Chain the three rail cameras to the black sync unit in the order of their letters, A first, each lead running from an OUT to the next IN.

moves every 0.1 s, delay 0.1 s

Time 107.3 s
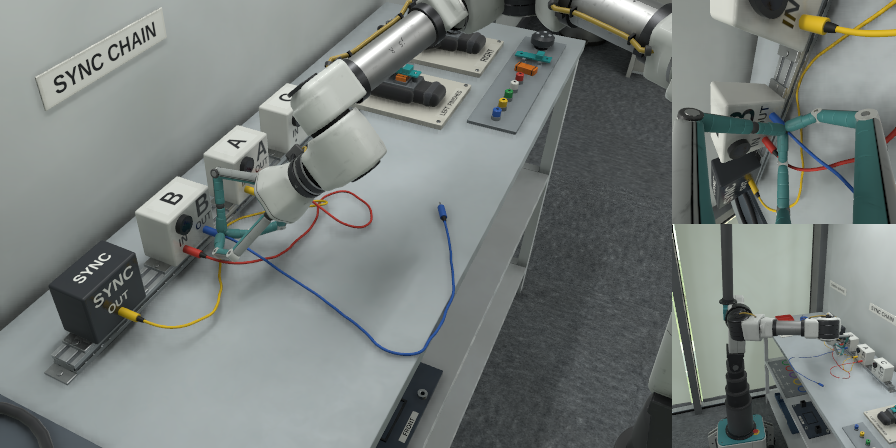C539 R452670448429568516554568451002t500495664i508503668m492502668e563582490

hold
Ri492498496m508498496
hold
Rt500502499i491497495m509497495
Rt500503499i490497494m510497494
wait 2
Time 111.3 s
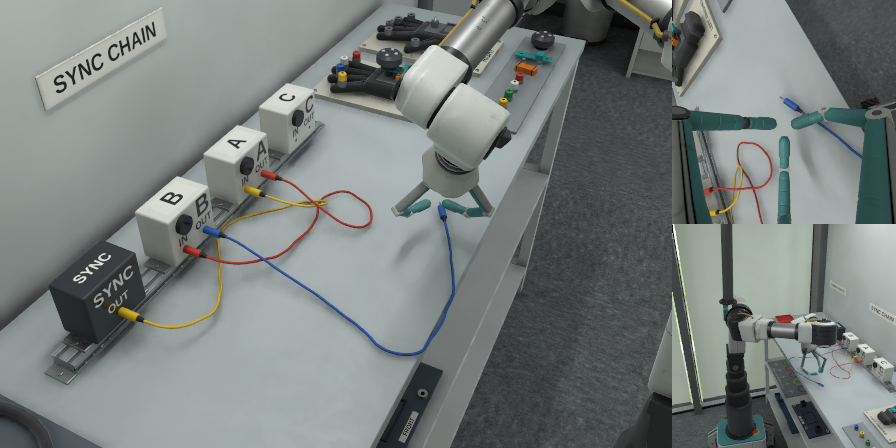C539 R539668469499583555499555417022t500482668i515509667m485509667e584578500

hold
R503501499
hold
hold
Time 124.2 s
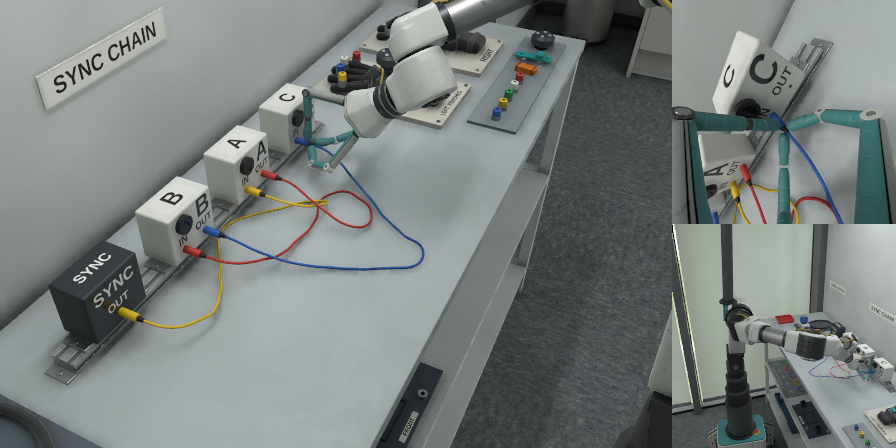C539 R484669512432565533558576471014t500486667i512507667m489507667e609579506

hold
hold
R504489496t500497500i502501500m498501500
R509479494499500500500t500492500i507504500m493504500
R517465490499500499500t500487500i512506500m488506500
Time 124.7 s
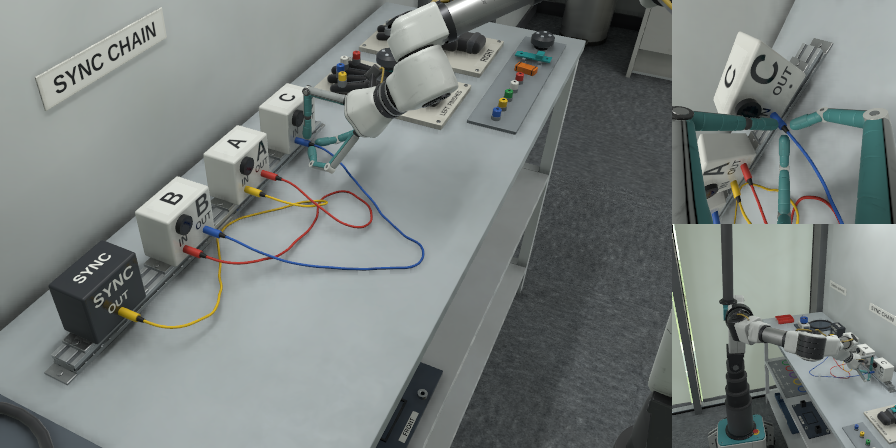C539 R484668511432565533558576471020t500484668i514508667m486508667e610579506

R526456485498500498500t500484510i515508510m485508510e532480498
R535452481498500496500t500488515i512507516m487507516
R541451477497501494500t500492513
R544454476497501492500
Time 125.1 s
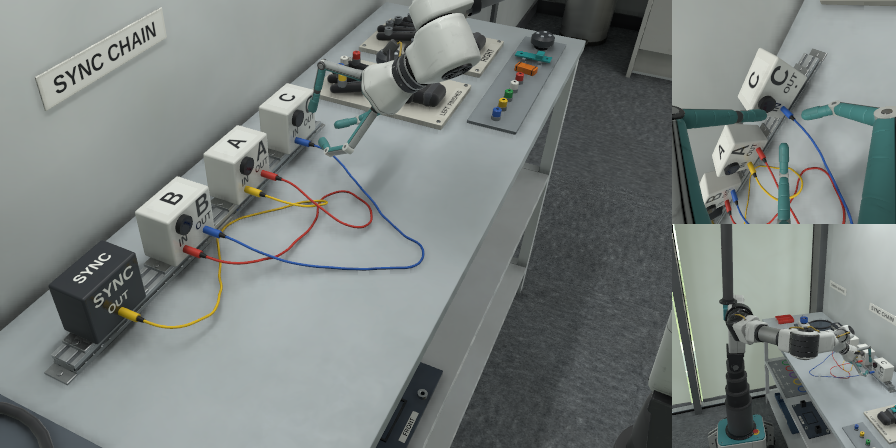C539 R493655507433567532560574470058t500466680i531518680m469518680e619573506

R543457476496501492500
R538463478497500493500
R532469481497500494500
R525476485498500495500e522496495
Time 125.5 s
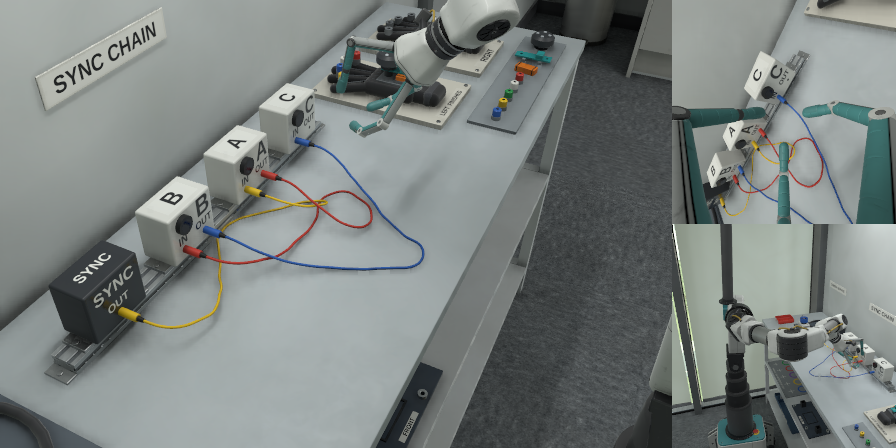C539 R506642500439573530565568467060t500464683i531518683m468518683e632570504

R518483489498500496500e516497496
R511489493e511498497
Re507503499
hold
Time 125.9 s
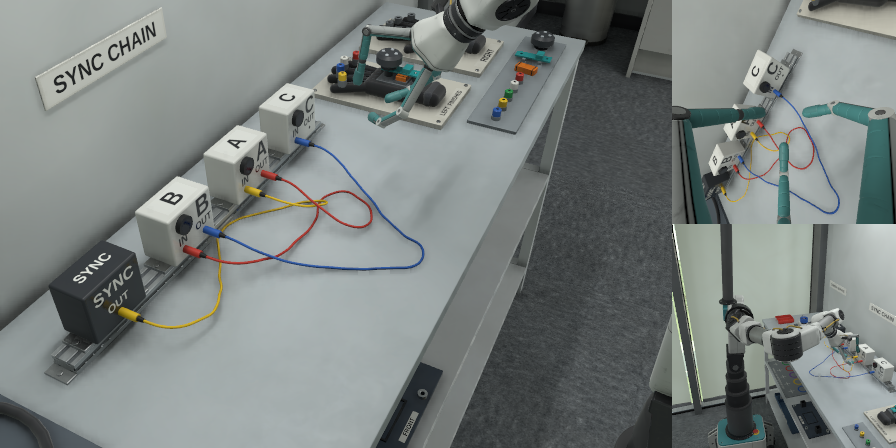C539 R512637497442576529568565465060t500464683i531518683m468518683e638568503

hold
hold
hold
hold
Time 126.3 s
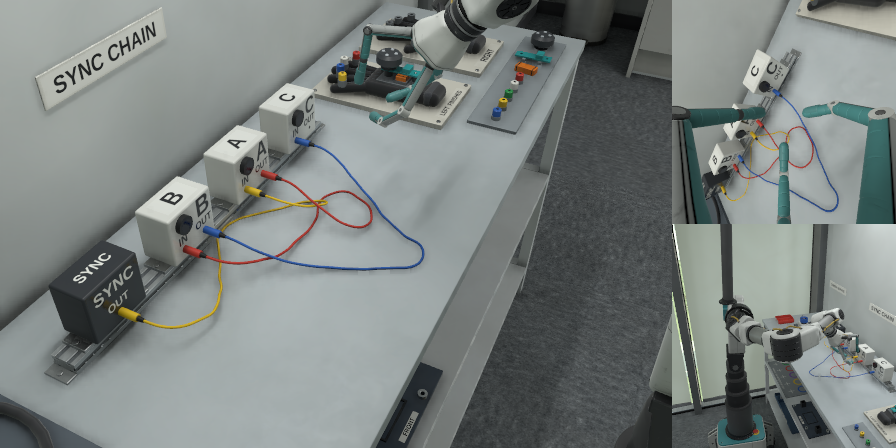C539 R513637497442577529568564465060t500464683i531518683m468518683e638569503

hold
hold
hold
hold
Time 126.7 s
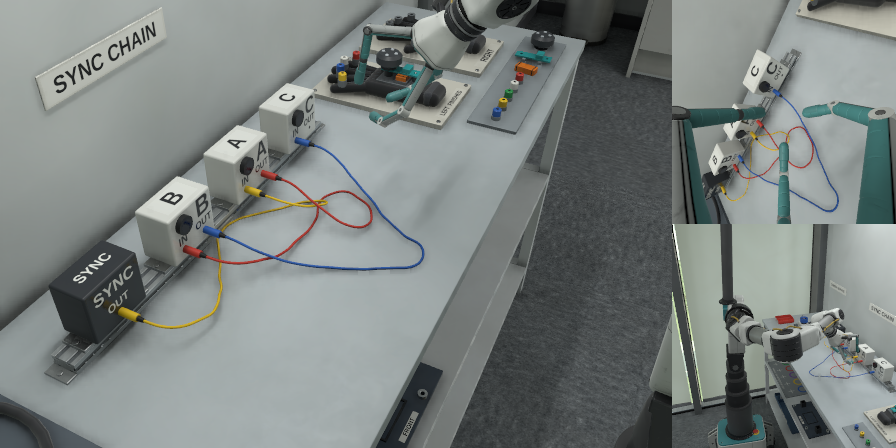C539 R512637497442577529568564465060t500464683i531518683m468518683e638569503

hold
hold
hold
hold
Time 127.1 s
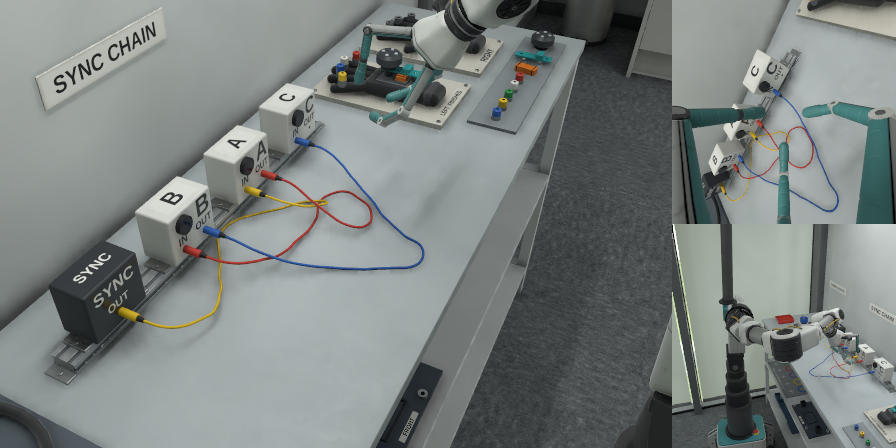C539 R512637497442577529568564465060t500464683i531518683m468518683e638569503

done
